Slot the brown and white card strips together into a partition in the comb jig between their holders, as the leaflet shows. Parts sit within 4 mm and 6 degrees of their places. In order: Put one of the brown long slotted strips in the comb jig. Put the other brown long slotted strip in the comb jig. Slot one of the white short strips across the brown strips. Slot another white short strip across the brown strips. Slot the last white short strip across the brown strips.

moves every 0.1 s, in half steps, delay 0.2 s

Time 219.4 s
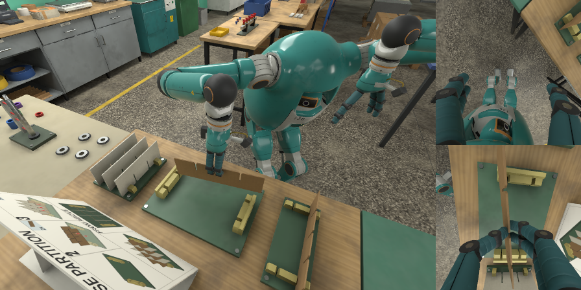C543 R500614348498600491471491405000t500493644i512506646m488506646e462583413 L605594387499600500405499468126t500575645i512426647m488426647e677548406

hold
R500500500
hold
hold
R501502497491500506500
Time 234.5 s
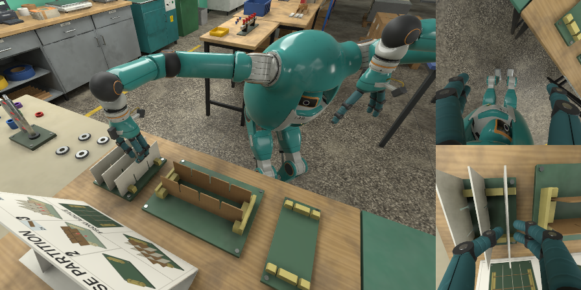C543 R436623367508600497590492458016t500483645i512516646m488516646e456579439 L605594387499600500405499468126t500575645i512426647m488426647e677547407

R501514502t500504500i500496500m500496500
Rt500504500i500496500m500496500
Rt500504500m500496500
Rt500504500i500496500m500496500
Rt500504500i500496500m500496500
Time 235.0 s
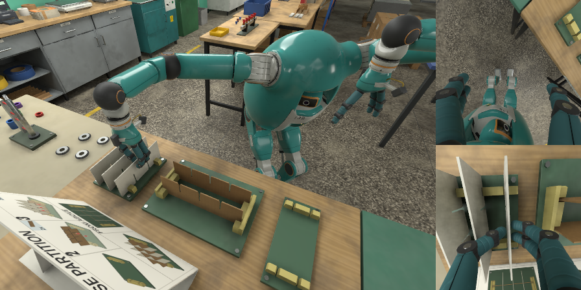C543 R436629367508600497590492458007t500488645i512512646m488512646e455581439 L605594387499600500405499468126t500575645i512426647m488426647e677547407

Rt500499500i500496500m500498500
Rt500505497i500497498m500496498
Rt500517491i500488494m500487494
R500498500t500528483i500481490m500479489
R499482498t500529481i500478488m500477487
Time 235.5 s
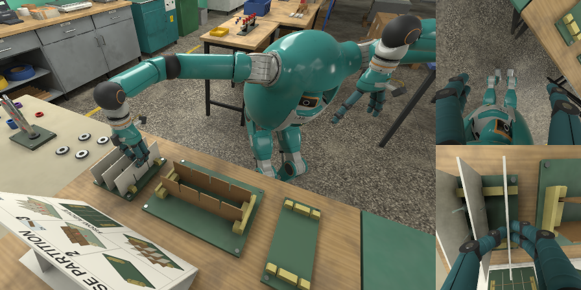C543 R436628367508600497590492458000t500491645i512508646m488508646e455581439 L605594387499600500405499468126t500575645i512426647m488426647e677547407

R499460498
R504436499
R509420496t500527482
R525414488e506466478
R545418478e508466471
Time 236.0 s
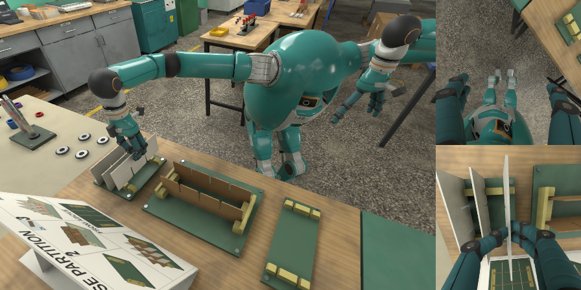C543 R437618367508600497590492458000t500494644i512507646m488507646e456578438 L605594387499600500405499468126t500575645i512426647m488426647e677547407

R569438469e508478471
R586460462
R594482459
R595496458499500498500
R597502458
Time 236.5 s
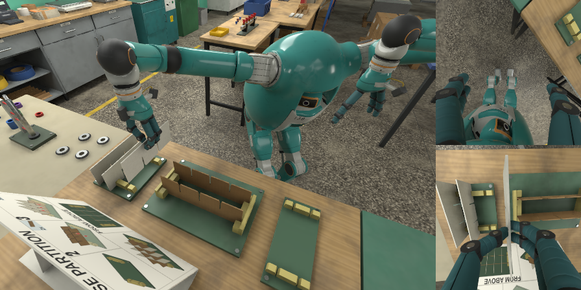C543 R454601359507600497590492458000t500494644i512507646m488507646e458572431 L605594387499600500405499468126t500575645i512426647m488426647e677548406

R595502458
R597502458
R595504458499500498500
R595504458499500496500e522478453
R595502458e526476451
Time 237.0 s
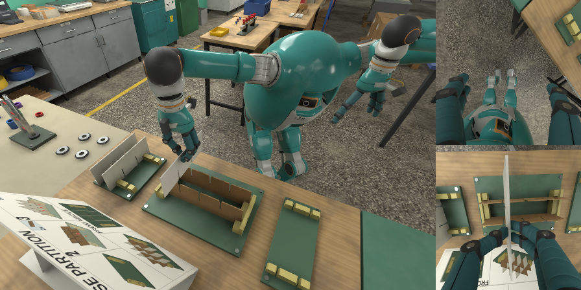C543 R480601348507600497590492458000t500494644i512507646m488507646e461569420 L605594387499600500405499468126t500575645i512426647m488426647e677548406

R588506461e529478452
R577512466
R553516477
R531518486
R513512495
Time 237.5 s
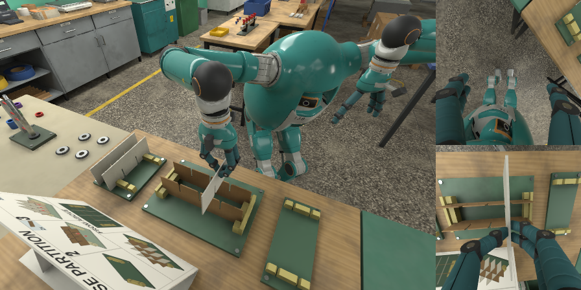C543 R504603338508600497590491458000t500494644i512507646m488507646e468564407 L605594387499600500405499468126t500575645i512426647m488426647e677548406

hold
R500500500
hold
R498502501
R498508501499500498500
R497514499
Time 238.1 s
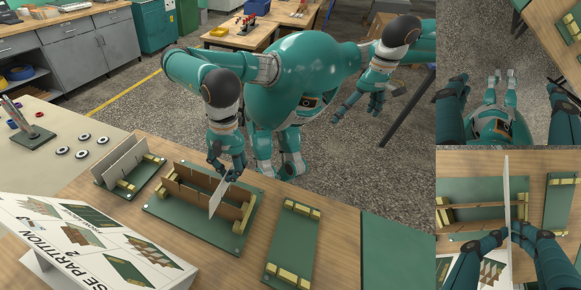C543 R507605337509600496590490458000t500494644i512507646m488507646e469563405 L605594387499600500405499468126t500575645i512426647m488426647e677548406

R497518499499498498500t500526483i500477487m500476486
R498520501
R498522501
R498524501
R500528500
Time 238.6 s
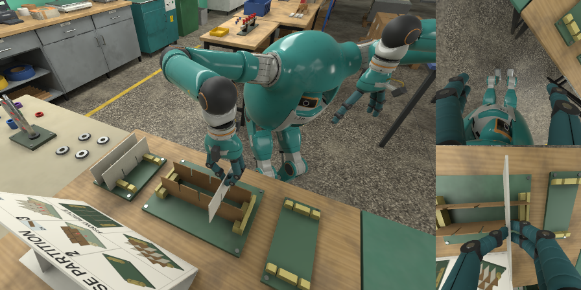C543 R506610337510599496590489459000t500494644i512507645m488507646e469564406 L605594387499600500405499468126t500575645i512426647m488426647e677548407

R500536500
R500540500
R500544500
R500544500
R501542502
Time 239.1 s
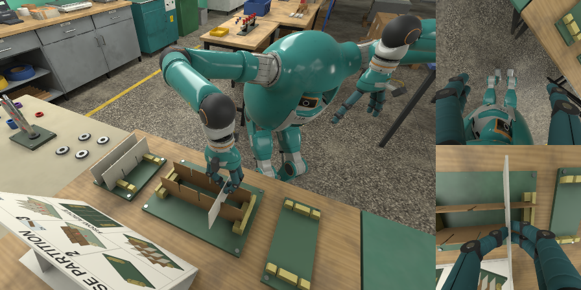C543 R506618337510599496590489459000t500494644i512507645m488507646e468564407 L605594387499600500405499468126t500575645i512426647m488426647e677548407

R501536502
R500526500
R500514500
hold
hold
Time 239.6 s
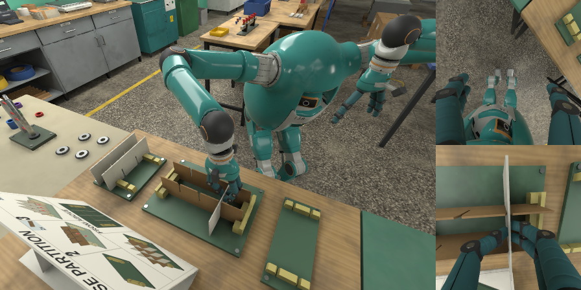C543 R506628337510599496590489458000t500494644i512507645m488507646e468565407 L605594387499600500405499468126t500575645i512426647m488426647e677548407

Rt500520488i500483491m500482490
Rt500507497i500494498m500494498
Rt500499500i500501500m500501500
Rt500498500i500502500m500502500
Rt500497500i500503500m500503500
Rt500496500i500504500m500504500
Rt500492500i500507500m500507500
Ri500505500
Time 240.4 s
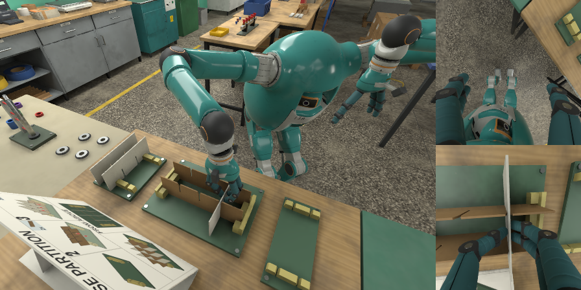C543 R506629337510599496590489459003t500490644i512510646m488510646e468565407 L605594387499600500405499468126t500575645i512426647m488426647e677548406

Rt500495501i500504501
hold
hold
hold
R500478500
R498452501
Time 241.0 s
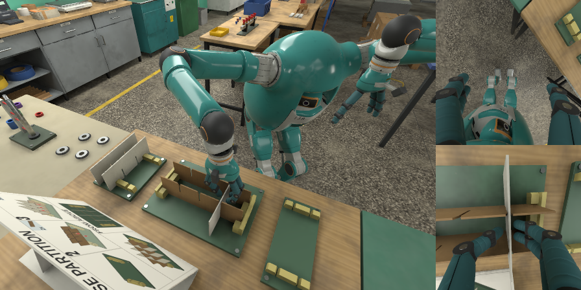C543 R506629337510599496590489459017t500483645i512516647m488516646e468565407 L605594387499600500405499468126t500575645i512426647m488426647e677548406

R483434507
R463430516
R436454529
R414486538501500502500
R404504544
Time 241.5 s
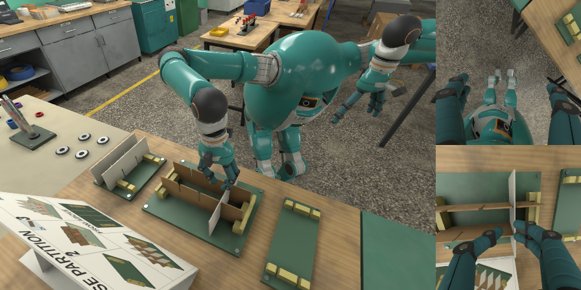C543 R500615339510599496590489459017t500483645i512517647m488516646e466566410 L605594387499600500405499468126t500575645i512426647m488426647e677548407

R402508545
R404508544
R405506544e484510553
R405506544501500504500e489508547
R404506546
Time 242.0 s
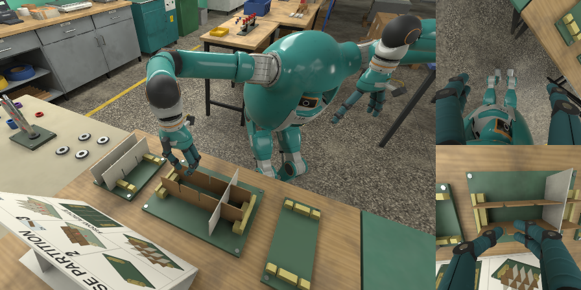C543 R474616351510599496590489459017t500483645i512517647m488516646e459572425 L605594387499600500405499468126t500575645i512426647m488426647e677548406

R404506546
R404506544
R404508544501502502500
R405508544
R411506541e499494513
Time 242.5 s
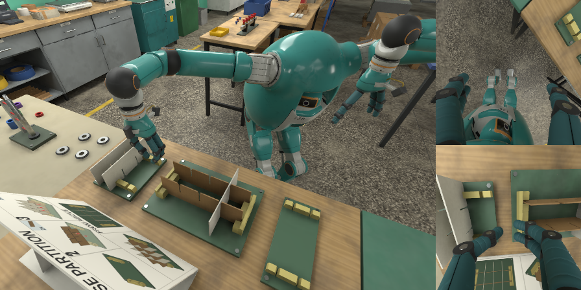C543 R450617362509599496590490459017t500483645i512517647m488516646e456576437 L605594387499600500405499468126t500575645i512426647m488426647e677548406

R420504538501500502500
R440504528
R462504517501500502500
R481500507
hold
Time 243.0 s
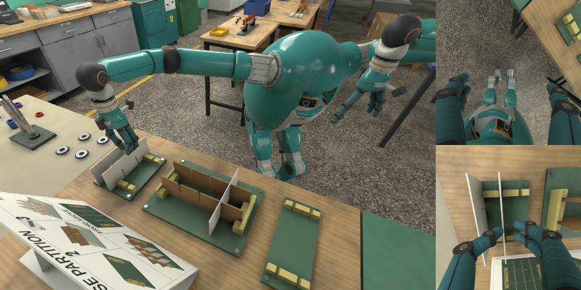C543 R427619373509600496590490458017t500483645i512517647m488516646e456576440 L605594387499600500405499468126t500575645i512426647m488426647e677548407

R500500500
hold
R500502500
R500512496
R499524492
R499530492
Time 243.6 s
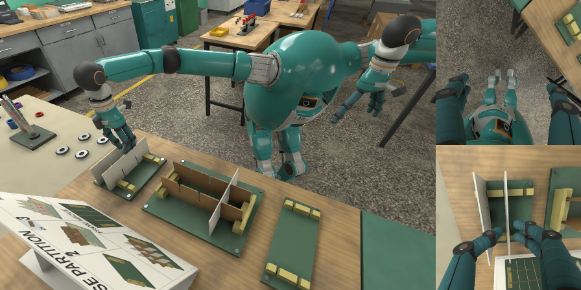C543 R425619374508600497590491458017t500483645i512517647m488516646e456576440 L605594387499600500405499468126t500575645i512426647m488426647e677548407

R499532496t500504500i500495500m500497501
R500530500t500505500m500496501
R501524502t500505500i500494500m500496500
R500514500t500505500i500494500m500494500
Rt500505500i500494500m500494500
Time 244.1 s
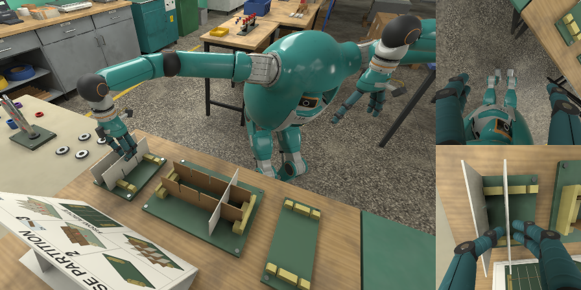C543 R425626372508600497590491458014t500484645i512515647m488515647e456578440 L605594387499600500405499468126t500575645i512426647m488426647e677548406

Rt500505500i500494500
Rt500505500i500495500m500494500
Rt500506497i500494497m500495497
Rt500517490i500485492m500487493
Rt500527482i500477487m500479488
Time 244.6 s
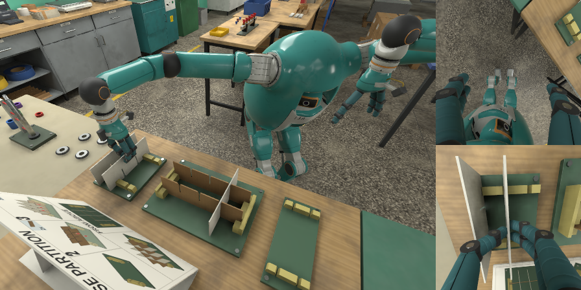C543 R425628372508600496590491458001t500491646i512508648m488509647e456579440 L605594387499600500405499468126t500575645i512426647m488426647e677548407

Rt500529480i500476486m500478487
R500498500i500475486m500477488
R500482500t500528482
R500462500501500502500
R502440499
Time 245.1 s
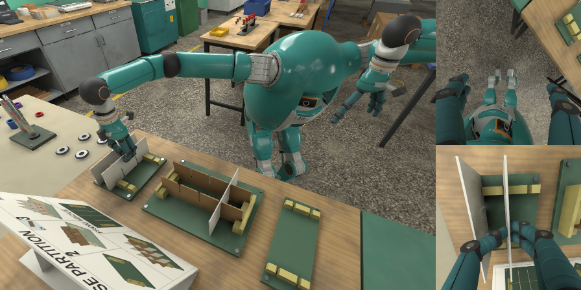C543 R425628372508600496590491458000t500493644i512507647m488507646e456579440 L605594387499600500405499468126t500575645i512426647m488426647e677548407

R507424495
R522416489
R540418482e506466483
R562436471
R580456464499500498500
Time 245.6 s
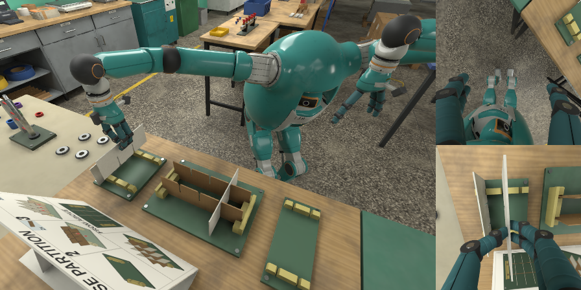C543 R427611371507600497590492458000t500493644i512506647m488507646e456573437 L605594387499600500405499468126t500575645i512426647m488426647e677548406

R588478461
R591494458
R591502458501500497500
R592502460e507492474
R592502460e509486473
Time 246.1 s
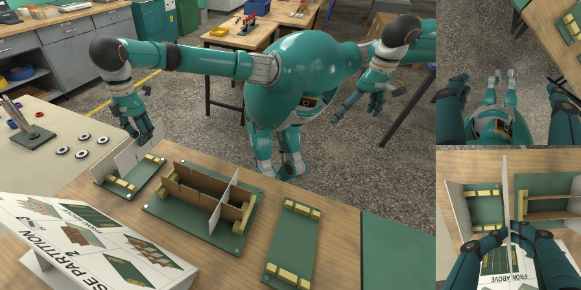C543 R448601362507600496590492458000t500493644i512506647m488507646e458570433 L605594387499600500405499468126t500575645i512426647m488426647e677548406

R594502459
R594502459499500496500
R590504461
R582508463499498498500
R573512467
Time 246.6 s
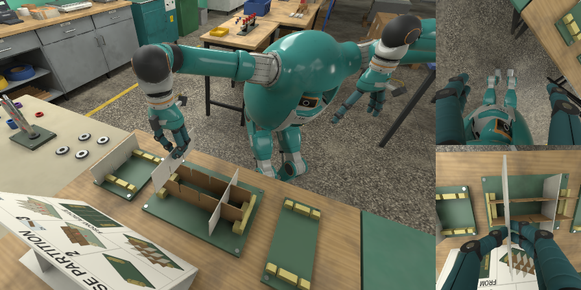C543 R472601352508600497590491458000t500493644i512506647m488507646e460568423 L605594387499600500405499468126t500575645i512426647m488426647e677548407

R551516478
R528518489
R511512496
hold
hold
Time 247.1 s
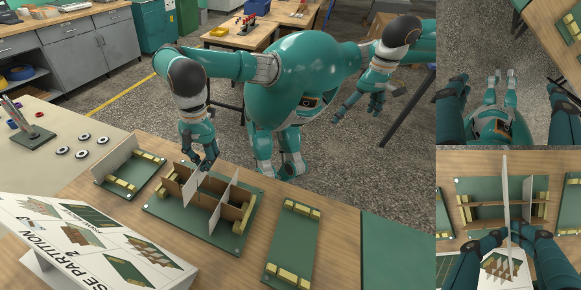C543 R491605344509600497590491458000t500493644i512506647m488507646e463566415 L605594387499600500405499468126t500575645i512426647m488426647e677548406

hold
R500506500499502498500
R499514498499502496500
R499520498
R500522500i500475485
R501522502
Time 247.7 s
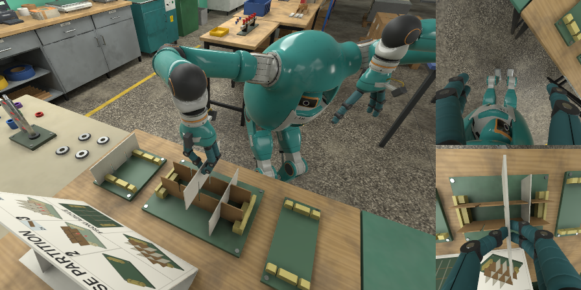C543 R491607344510599496590489458000t500493644i512506647m488507646e463566416 L605594387499600500405499468126t500575645i512426647m488426647e677548407

R500522500
R500528500
R500536500
R500542500
R500544500
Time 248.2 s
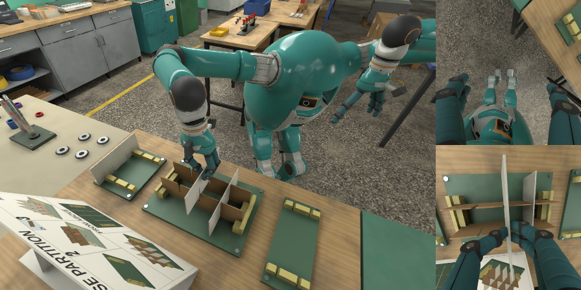C543 R491613343511599496590489458000t500493644i512506646m488507646e463567417 L605594387499600500405499468126t500575645i512426647m488426647e677548407

R498544501
R498542501
R501536502
R501528502
R500514500
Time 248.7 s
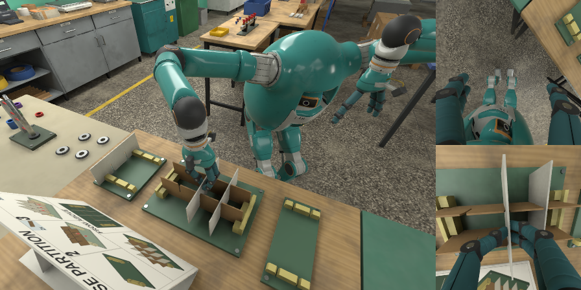C543 R491625343511599496590489458000t500493644i512506646m488507646e462568417 L605594387499600500405499468126t500575645i512426647m488426647e677548407

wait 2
Rt500521488i500480489m500483491
Rt500507497i500493497m500494498
Rt500499500i500501500m500501500
Rt500498500i500502500m500502500
Rt500497500i500503500m500503500
Rt500496500i500504500m500504500
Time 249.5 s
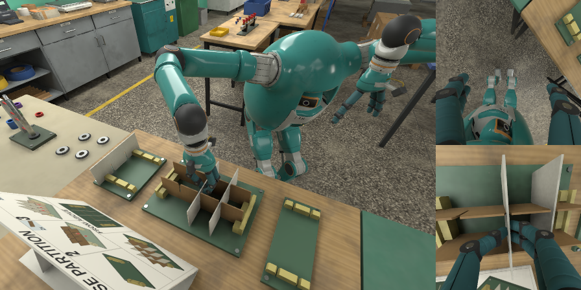C543 R491629344511599496590488458000t500492645i512507647m488508646e462568417 L605594387499600500405499468126t500575645i512426647m488426647e677548407

Rt500492500i500509500m500508500
Ri500507500m500506500
Rt500496501
R500500500t500498501m500502500
hold
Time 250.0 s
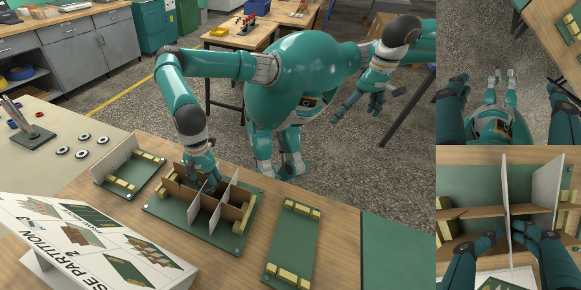C543 R491629344511599496590489458015t500483645i512516647m488515646e462568417 L605594387499600500405499468126t500575645i512426647m488426647e677548407

hold
R500480500
R498456501
R485436506
R469428514
R442452527
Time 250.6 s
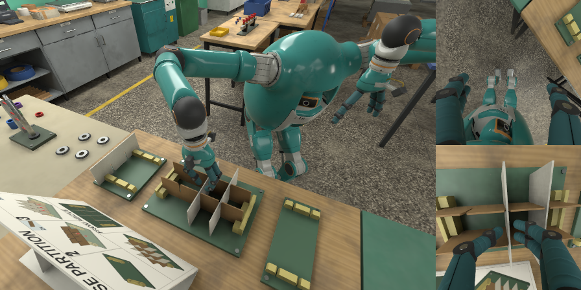C543 R491624344511599496590488458017t500482646i512517647m488516646e462568418 L605594387499600500405499468126t500575645i512426647m488426647e677548407

R418486538
R407502543
R405506544501500502500e488506546
R407508543
R407506543501500502500
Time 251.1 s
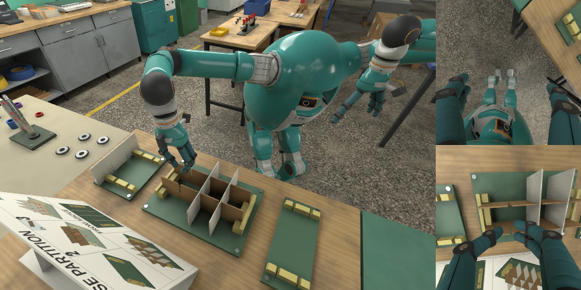C543 R471615353511599495590488458017t500482646i512517647m488517646e458572427 L605594387499600500405499468126t500575645i512426647m488426647e677548407

R407506543501500504500
R407508543
R407508543
R408506545501500502500
R408506545
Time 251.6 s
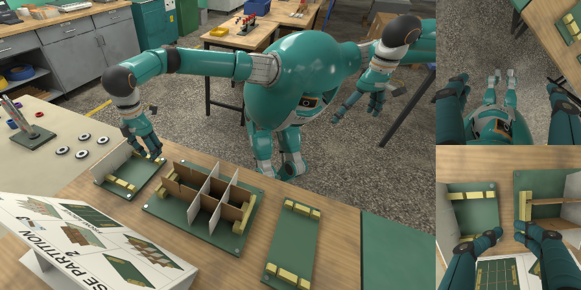C543 R445617364510599496590490458017t500482646i512517647m488517646e456574438 L605594387499600500405499468126t500575645i512426647m488426647e677548407

R409506542e500496504
R415506540501500504500e501490497
R425506534
R444504526
R463502516
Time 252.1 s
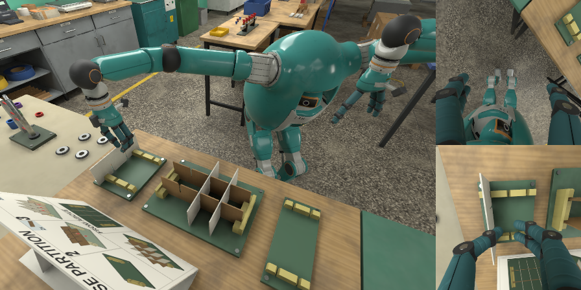C543 R421619376509600497590491458017t500482646i512517647m488517646e456574440 L605594387499600500405499468126t500575645i512426647m488426647e677548407

R481500507
hold
R500500500
hold
R500502500
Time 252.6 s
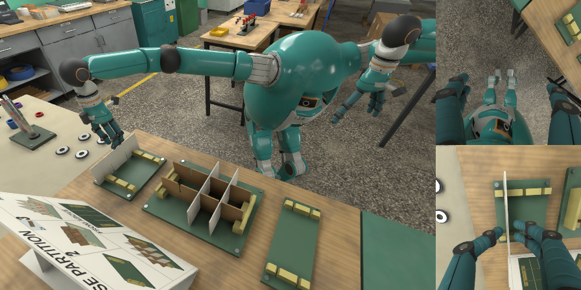C543 R414619379508600497590491458017t500482646i512517647m488517646e456574437 L605594387499600500405499468126t500575645i512426647m488426647e677548407

R499512496
R497524493
R499530492
R500532496t500505500i500496500m500496500
R499530498i500495500m500495500
R500524500t500506500i500495500
